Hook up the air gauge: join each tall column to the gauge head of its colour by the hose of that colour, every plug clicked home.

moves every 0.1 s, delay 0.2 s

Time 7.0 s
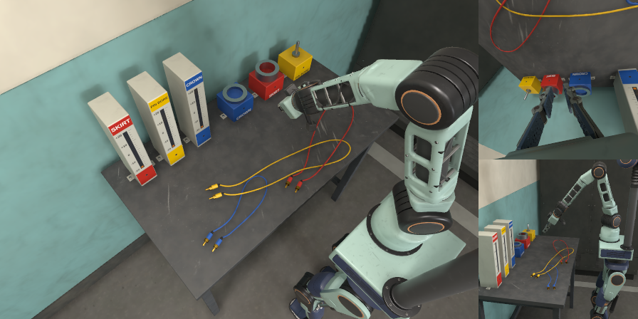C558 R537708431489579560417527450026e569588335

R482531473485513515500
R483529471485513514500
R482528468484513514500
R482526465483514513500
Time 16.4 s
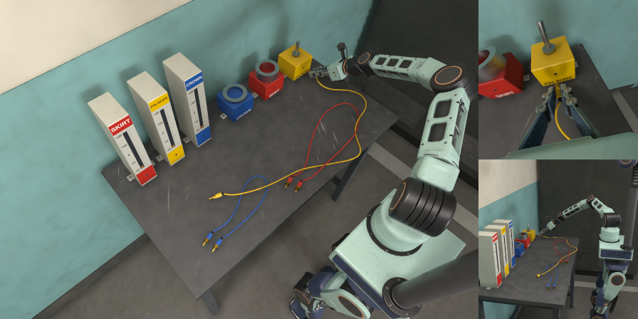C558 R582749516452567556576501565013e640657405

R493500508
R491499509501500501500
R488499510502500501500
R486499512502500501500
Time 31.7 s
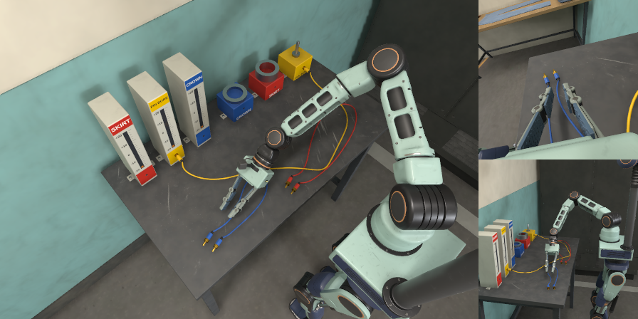C558 R491747353449564443425500566026e594647411

R499506490500493500500
R498503494500496500500
hold
hold
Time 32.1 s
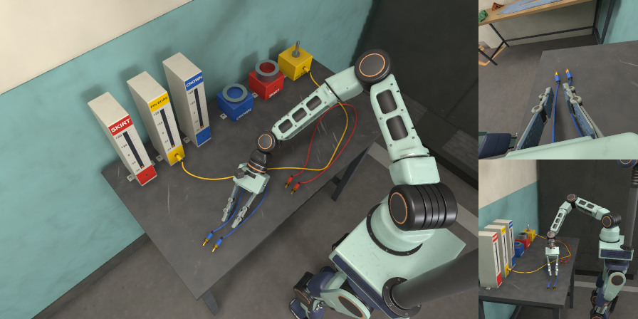C558 R491750348457564437417500556026e588650411

R500500500
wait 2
R498501497
R496502493
R491505487
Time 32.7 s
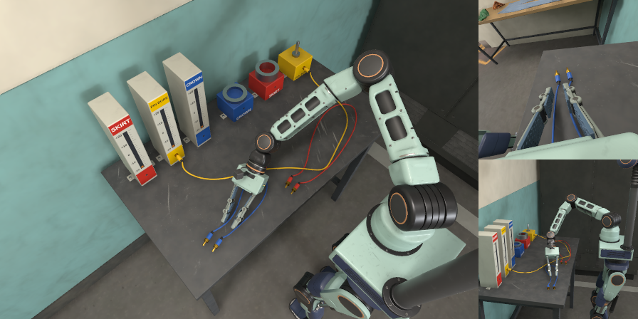C558 R491750348457564436417500556026e588651411

R487507481499501499500
R485508478
R486509479
R489512484
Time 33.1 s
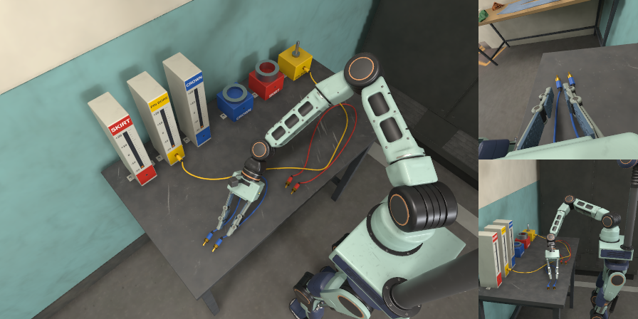C558 R486753340457564436417501556026e580653410

R492514489
R495512495
R498509497
R500505500
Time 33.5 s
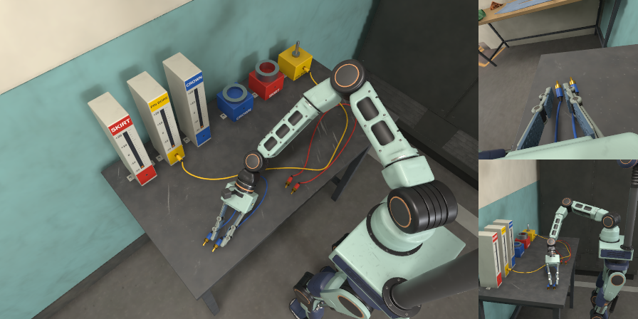C558 R482758335457564436417501556026e573657409

R500503500
hold
hold
R500502500500500500490
R500502500500500500490
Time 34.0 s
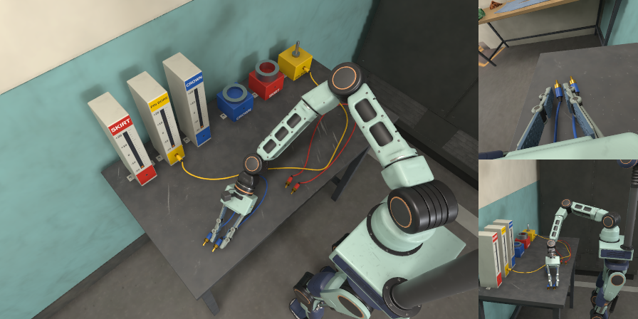C558 R482759335457564436417501556026e573658409

R500502500500500500490
R500501501500500500490
R500501501500500500492e502501501
R500501501501500499493e500500500
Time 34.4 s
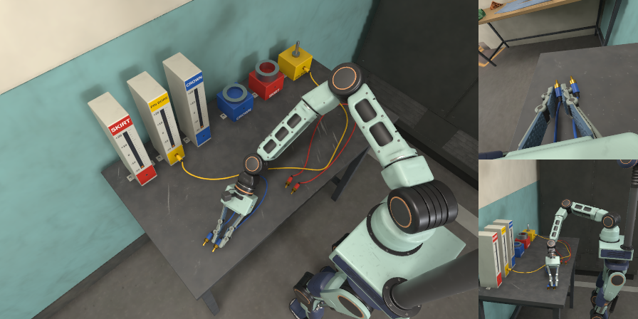C558 R482759335457564436417501556015e573659409

R500501500501500499493
hold
R500499501500501500500
R500495501
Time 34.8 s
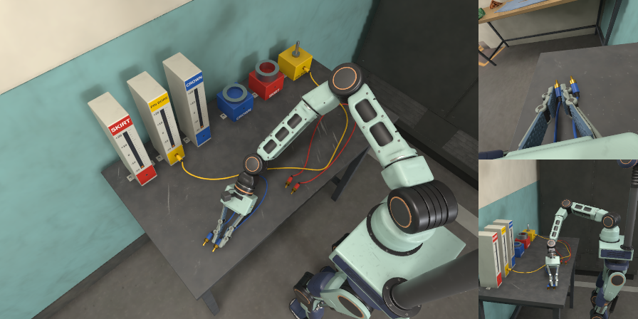C558 R482759335457564436417501556013e574659409

R500484504500504500500
R500472510500509500500
R501468520500515500500
R501472529500521500500
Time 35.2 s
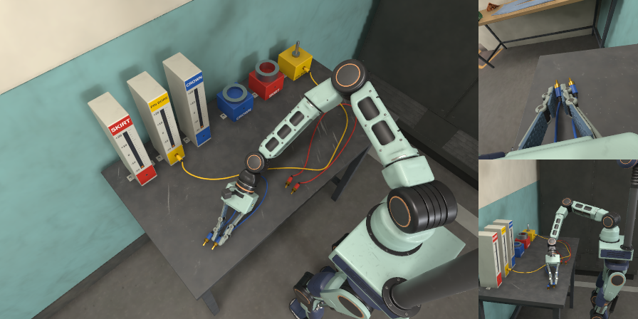C558 R482753337453564440422501562013e577652409

R500480534500524500500
R500486538500526500500
R501491539500526501500
R501494540500526501500
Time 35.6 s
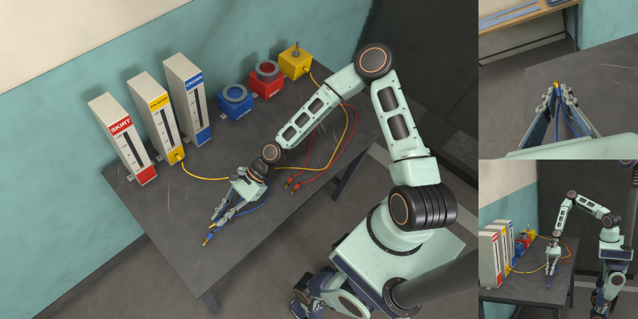C558 R482743351435565460448501585013e588641408

R501497539500526500500
R501499539500526500500
R501500540500526500500e500495498
R501501540500526500500
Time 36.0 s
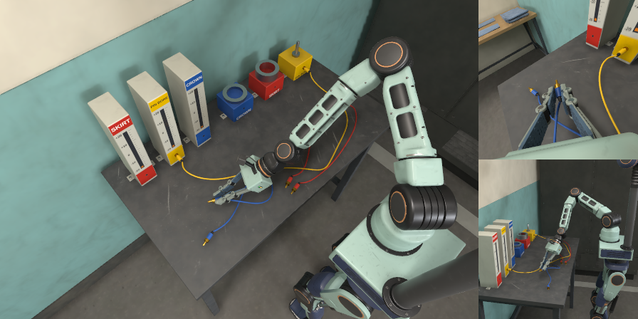C558 R483741369424564488485500599013e595638408

R501504540500527500500
R501506540501527500500
R501507540501526500500
R501507540500526500500
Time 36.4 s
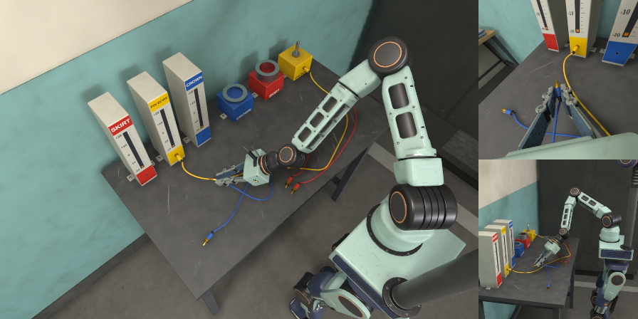C558 R484743387425564518524501597013e592639408

R499507540500526500500
R496508540500525499500
R493507537500522499500
R491505532500518500500
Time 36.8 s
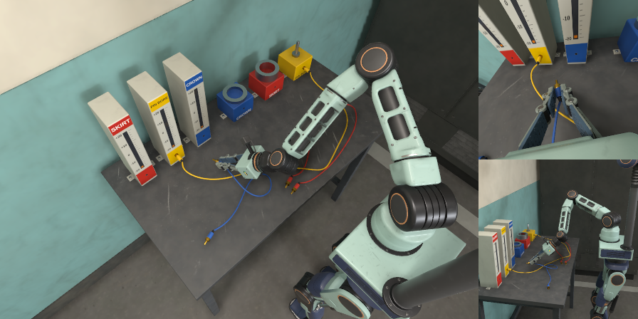C558 R484746404438564545559500581013e584644408

R491503525501513500500
R491502518500509500500
R493501510500505500500
R496500505
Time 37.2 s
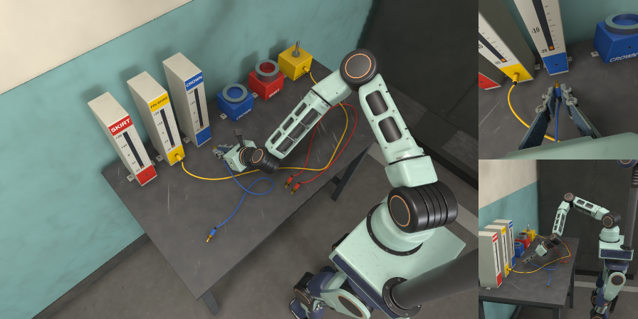C558 R480748416450565557575500566013e576647408

hold
hold
hold
R496501505500501500500
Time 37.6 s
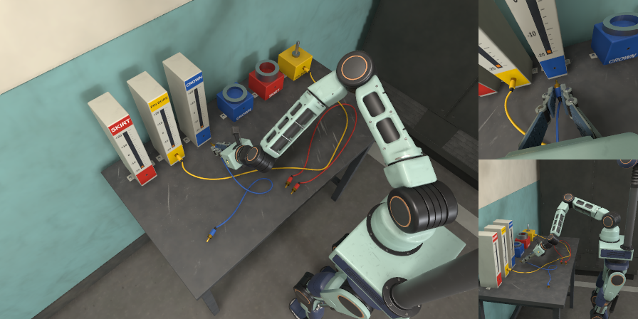C558 R480748417450565558576500565013e575647407

R492501510
R489501513
R489500515
R489500515
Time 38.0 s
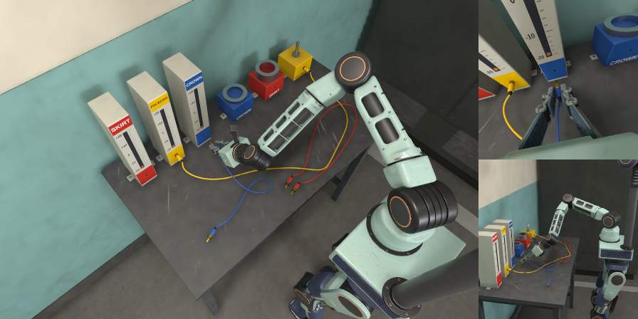C558 R477749421451565559577500564013e574648407

R491500512
R493500509
R493500508
R491500510
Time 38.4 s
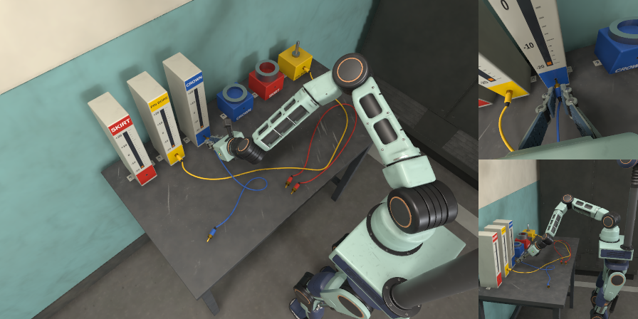C558 R473749427451565559577500564013e573649407

R490498514502501501500
R490498516502501502500
R489497519503501503500
R488497520
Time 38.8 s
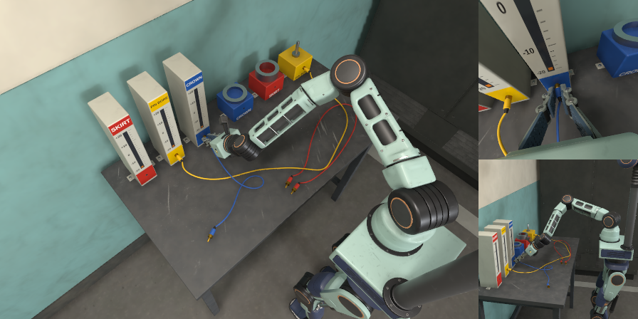C558 R470749429451565558577500564013e571650406

R489496519504501502500
R489496520
R490496519
R493497513503501502500
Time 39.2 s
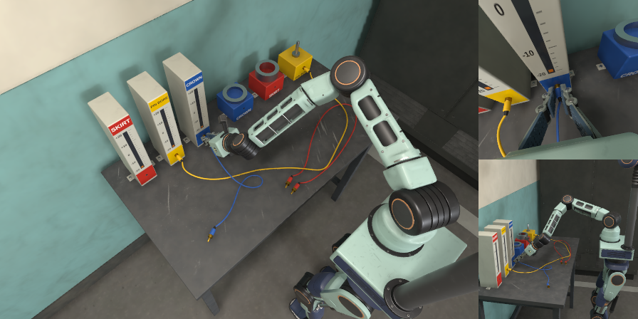C558 R470749429451566558577500564013e571650406

R496498507502501501500
R499499503501500501500
R500500501500500500500
R501500500
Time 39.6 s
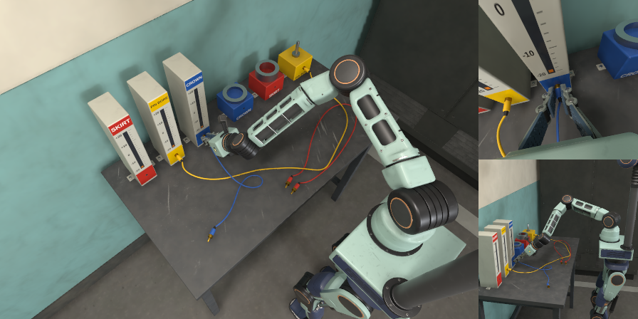C558 R470749429451566558576500564013e571649406

hold
hold
R500500500500500500512
hold
hold
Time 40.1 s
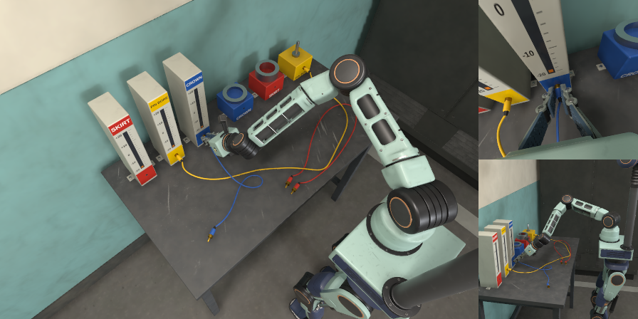C558 R470749429451566558576500564014e571649406

R500500500
R501498499
R502495497
R506488491500497500500
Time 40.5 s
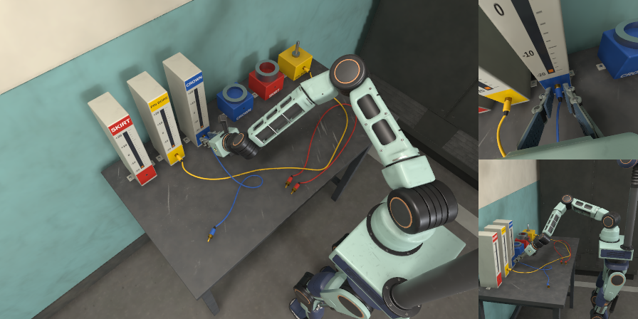C558 R470749429451566558576500564026e571649406

R510479484500492500500
R511475477501486500500
R511479472501481500500
R510486470500478500500
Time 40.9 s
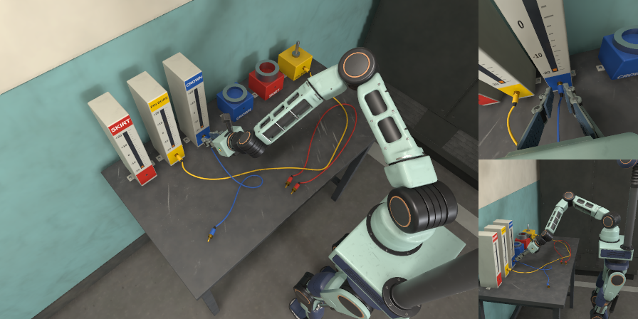C558 R473741423445565552568500573026e578641406

R508491471500476500500
R506495471500474500500
R506499472499474500500
R506501472499474500500
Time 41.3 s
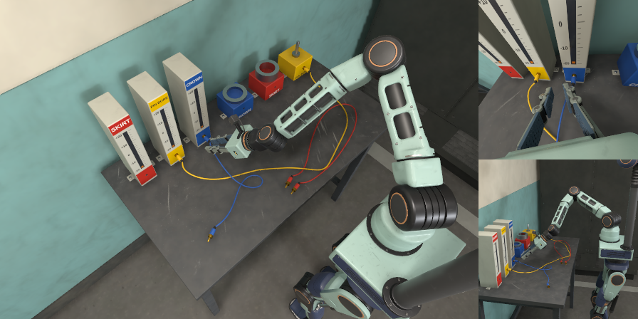C558 R477736410430565530539499592026e591635406

R505501473500475500500
R505503472500474500500
R506504473500474500500
R506505473499475500500
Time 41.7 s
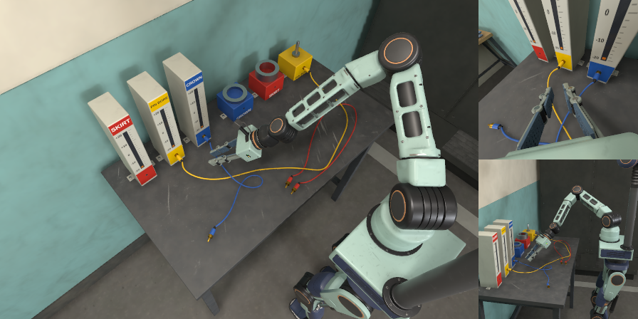C558 R479737397424565501501499600026e599635407

R506506472499475500500
R506507472500475500500
R506508473500475500500
R506509473499475500500
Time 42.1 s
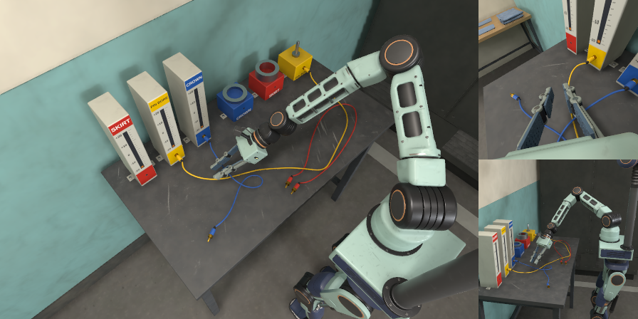C558 R481739385429565473464500593026e599638408

R506510472499475500500
R505511472500475500500
R505512471500475500500
R503511472500477499500
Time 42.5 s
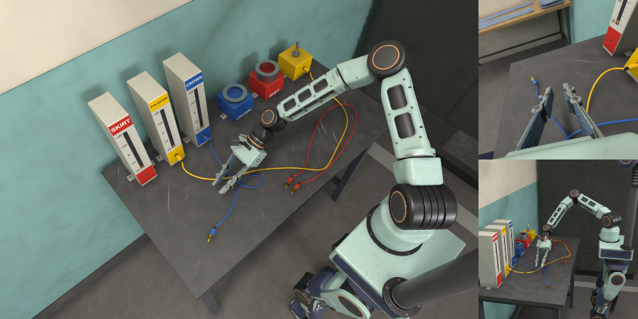C558 R484743373444564448432500573026e592643410

R500511474500479499500e472516499
R499510478500483500500e476517499
R498508484500489500500
R498505489500494500500
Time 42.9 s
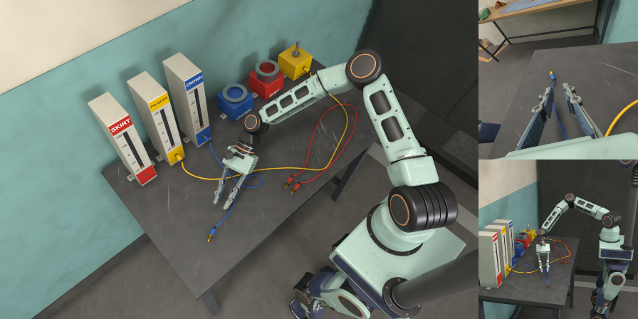C558 R484748362463564433412500548026e580650409

R498503494500497500500
hold
hold
hold
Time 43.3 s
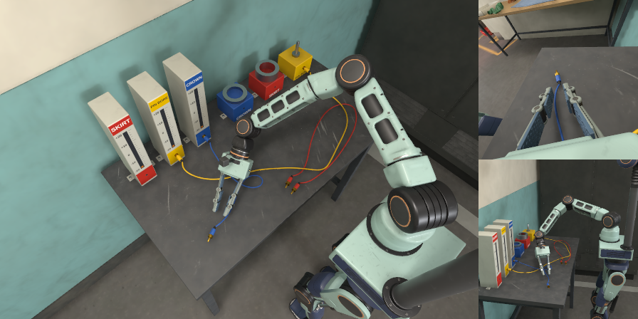C558 R483750359468564431409500542026e576652409

R499501497500500500500
R496502493
R493504485500499500500
R490507479500498500500
R488509475500498500500
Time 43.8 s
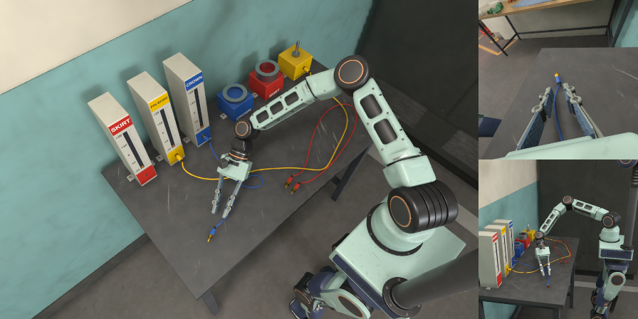C558 R482751356468564430409500542026e574652408

R488509477500498500500
R492511482
R495513488
R497512493
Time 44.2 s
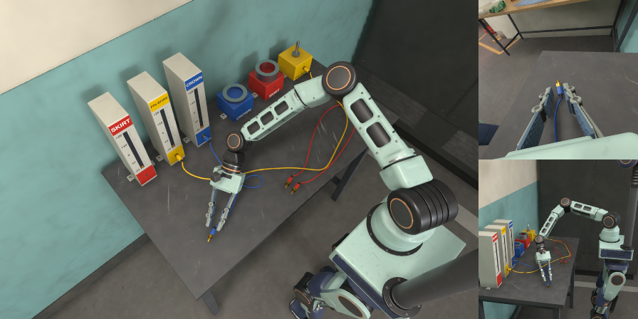C558 R477755346470564429408501539026e566656406

R498509498
R499506500
R500503500
hold
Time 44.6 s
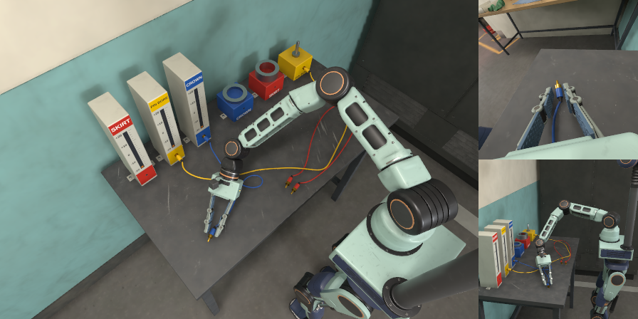C558 R476759344470564429408500539026e564659405

hold
R500501500500500500474
hold
hold
hold
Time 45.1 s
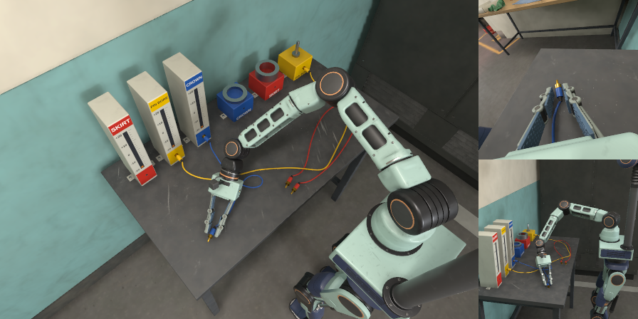C558 R476759344470564429408500539015e564659406

hold
hold
R500498500
R500494500500501500500
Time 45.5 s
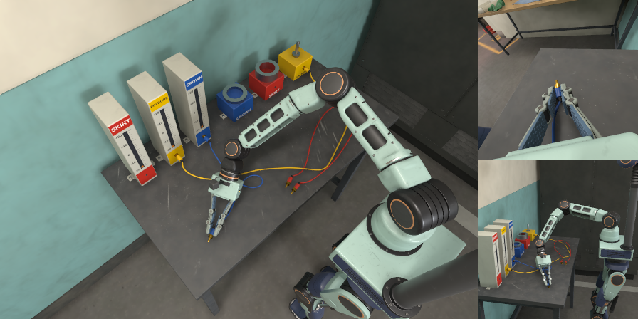C558 R476759344470564429408500539013e564659406

R503485504500504500500
R506475512500508500500
R510471522500514500500e535474508
R514474530500518500500e545476509
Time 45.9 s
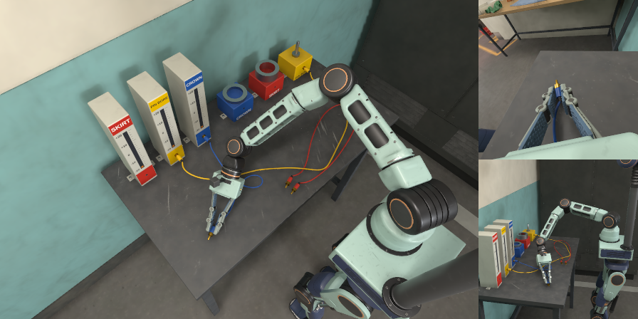C558 R477753346466565432411500545013e569653406

R518480536499521500500
R519485541499523500500
R520490542500523500500
R520493543500523500500
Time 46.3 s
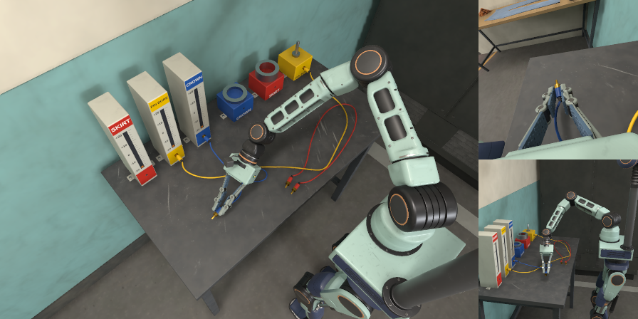C558 R485744362446564446429500570013e590643409

R520495544500524500500
R521496545500524500500
R521498545500524500500
R521499545500524500500
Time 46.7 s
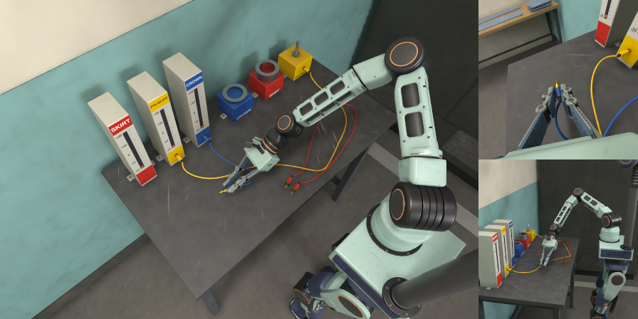C558 R494741381431565468458500591013e609639408

R521501544500524500500
R521502544500524500500
R521503544500524500500
R521504544500524500500
